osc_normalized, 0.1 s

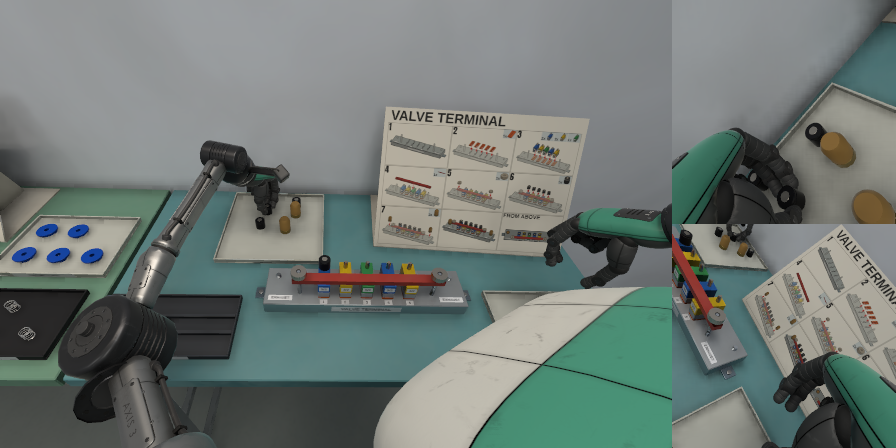R 436 -225 159, 0 0 -100, 86 50 0, 37, tips 15 21 124, 23 73 125, 6 72 125, -10 40 66, -21 39 60. L 724 302 25, 0 0 -100, -96 27 0, 13, tips 15 -32 123, 24 -61 125, 6 -61 124, -10 -40 63, -21 -39 57. Base. Camera 121 160 535, 73 -3 -68, -1 -100 4

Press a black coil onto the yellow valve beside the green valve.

[0.000, 0.000, 0.000, 0.000, 0.000, 0.000, 0.24, 0.000, 0.000, 0.000, 0.000, 0.000, 0.000, 0.000, 0.000, 0.000, 0.000, 0.000, 0.000, 0.000, 0.000, 0.000, 0.000, 0.000, 0.000, 0.000, 0.000, 0.000, 1.00, 0.000, 0.000, 0.000, 0.000, 0.000, 0.000, 0.000, 0.000, 0.000, 0.000, 0.000, -0.009, -0.002, -0.003, -0.007, 0.000, 0.000, 0.000]
